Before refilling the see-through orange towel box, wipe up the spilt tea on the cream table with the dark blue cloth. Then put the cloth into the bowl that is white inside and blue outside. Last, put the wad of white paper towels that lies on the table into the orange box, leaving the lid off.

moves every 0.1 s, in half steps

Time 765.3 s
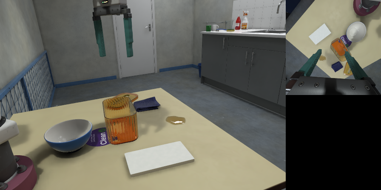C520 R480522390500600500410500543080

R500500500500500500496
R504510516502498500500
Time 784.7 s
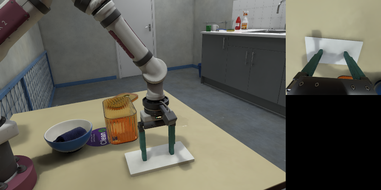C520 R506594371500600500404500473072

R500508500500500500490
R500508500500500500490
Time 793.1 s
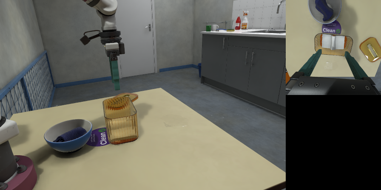C520 R473552415500600500475500597080

hold
hold
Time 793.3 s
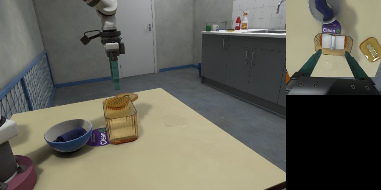C520 R473552415500600500475500597080

hold
hold
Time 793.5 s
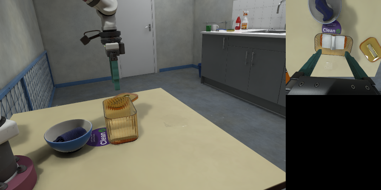C520 R473552415500600500475500597080

hold
hold
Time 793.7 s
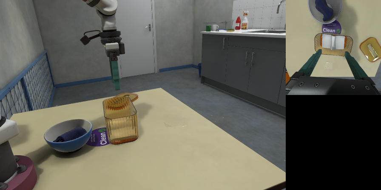C520 R473552415500600500475500597080

hold
hold
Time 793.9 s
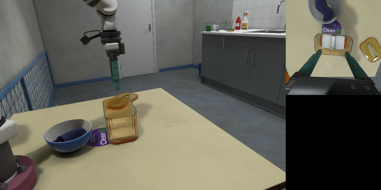C520 R473552415500600500475500597080

hold
hold
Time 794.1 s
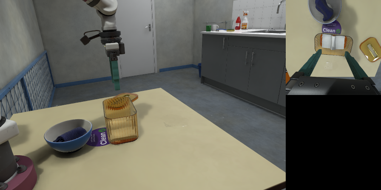C520 R473552415500600500475500597080

done
